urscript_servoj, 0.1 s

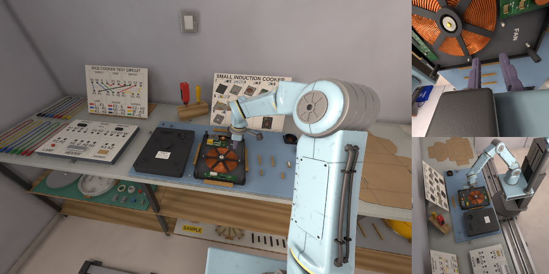R joints 1 32 25 99 -33 63 -75, 550 148 86, 0 0 -100, 100 -2 0, 31. Torso joints 404. Base. Camera 23 198 599, 74 12 -67, 16 -99 0
servoj([0.0123, 0.5520, 0.4358, 1.7214, -0.5712, 1.0909, -1.3149])
rq_move(146)
set_torso([0.404])
set_base([0.000, 0.000, 0.0000])

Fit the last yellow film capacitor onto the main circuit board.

servoj([0.1396, 0.4780, 0.4419, 1.8533, -0.5293, 1.0261, -1.3943])
